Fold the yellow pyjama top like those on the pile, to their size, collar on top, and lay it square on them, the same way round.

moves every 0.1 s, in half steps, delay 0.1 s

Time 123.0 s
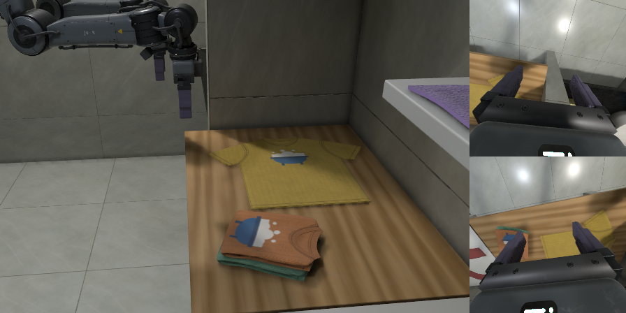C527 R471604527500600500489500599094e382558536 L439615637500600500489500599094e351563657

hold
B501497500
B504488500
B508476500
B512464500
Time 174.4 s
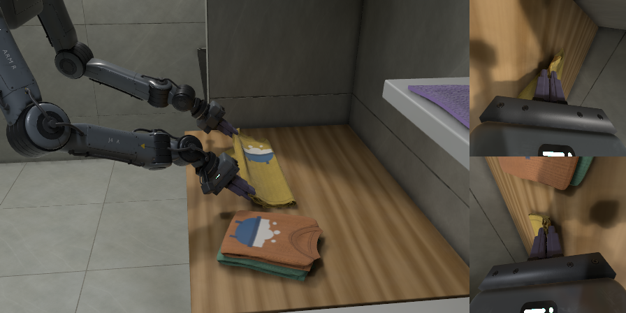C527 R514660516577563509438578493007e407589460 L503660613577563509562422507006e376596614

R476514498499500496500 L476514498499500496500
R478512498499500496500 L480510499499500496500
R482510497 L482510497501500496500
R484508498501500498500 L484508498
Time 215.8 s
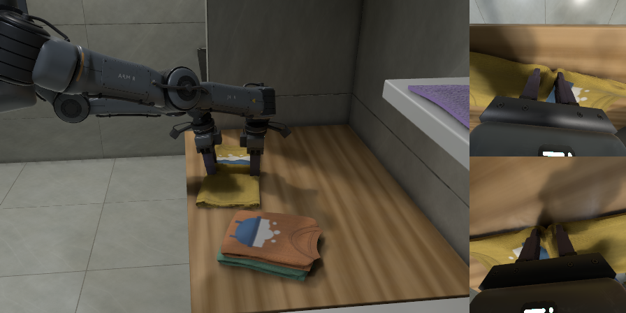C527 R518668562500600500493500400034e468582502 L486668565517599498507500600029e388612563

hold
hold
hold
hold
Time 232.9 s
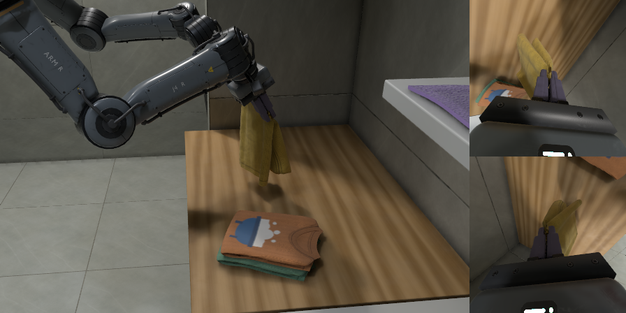C527 R525607518545587521421550464007e442581453 L512607548552585505579450535008e402566581

B500500426
R500500500 B500500425
B500500425
R500500500500502500500 B500500427
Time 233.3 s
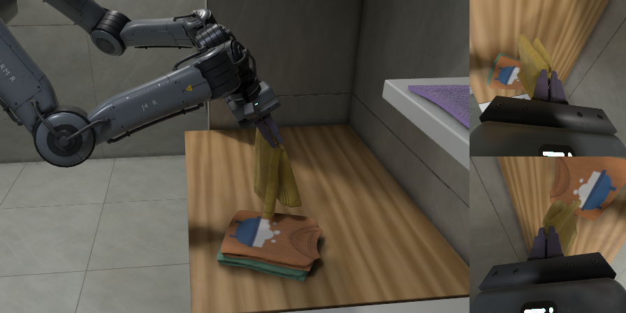C527 R525607480549587510415550483007e430581436 L519607512552585493585450516008e420566569

B500500432
B500500438
B500500446
B500500455
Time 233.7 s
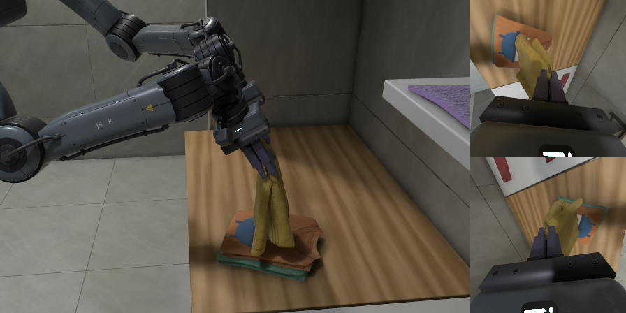C527 R518607447550587500413550502007e415581423 L519607480549585483586450498008e434566555

B500500465
B500500475
B500500487
hold
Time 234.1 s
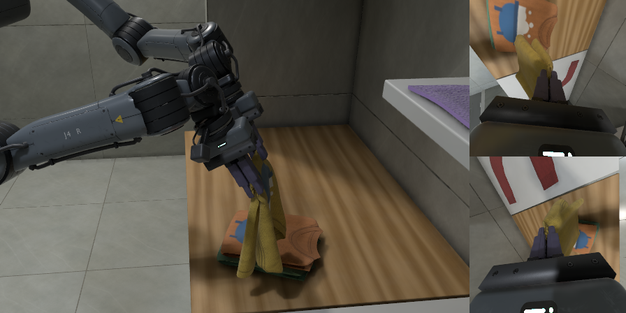C527 R512607432550587495414550510007e406581417 L516607464547585478586450490008e440566547

hold
B500500500
hold
R503500503 L503500503
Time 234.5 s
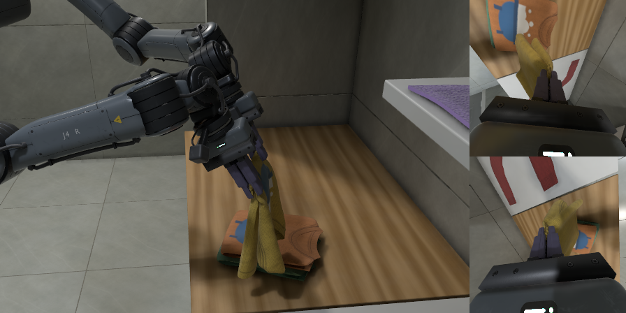C527 R512607432550587494414550510007e406581417 L516607464547585478586450490008e441566546

R506498508 L508498508
R511498513501502498500 L515498514501502498500
R518498519499504496500 L520498518501504498500
R524496525499504496500 L527496524499504498500
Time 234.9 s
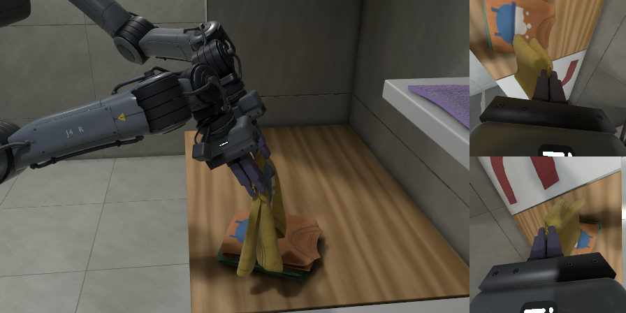C527 R514607434550586494414551511007e407580416 L518607466548585478585449489008e441565547

R529496530499504496500 L534494530499504496500
R533498532499506496500 L539498533500506494500
R533496532501506496500 L539500531500506494500
R536496528502504494500 L540498527499504496500
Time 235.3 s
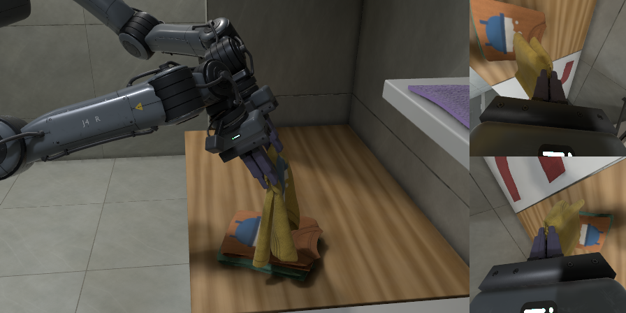C527 R521607440553584491417553514007e412576414 L526607473550583475583446486008e443563552

R538498527500504494500 L543496524499504496500
R538500520499504496500 L544498520500504494500
R539498517499502496500 L543498516500504494500
R540498513500502494500 L543500511500504494500
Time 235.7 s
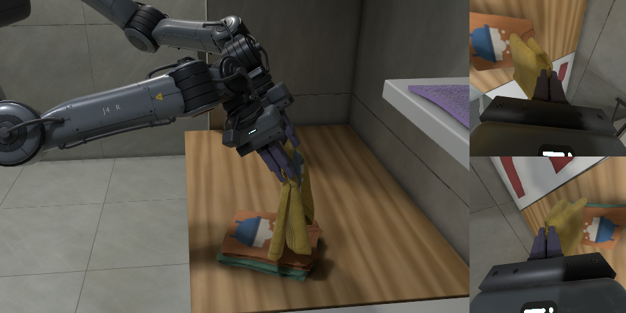C527 R529606446555583489419556516007e418571415 L536606478552581473581443485008e446560555

R542500507498502493500 L544500507500504494500
R542500505498502493500 L546500506498502493500
R544500505500502494500 L547500504498502493500
R544502505500502494500 L547502504500502494500
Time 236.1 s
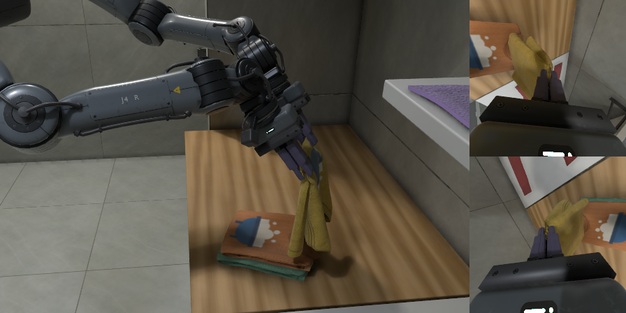C527 R539606447559580487422560516007e425565416 L546606480555578471578439484008e450555554

R545502504500502494500 L547502502500502494500
R545504504500502494500 L545504502500502494500
R543504501500502494500 L545504502498502493500
R537504502500502494500 L539502500498502493500
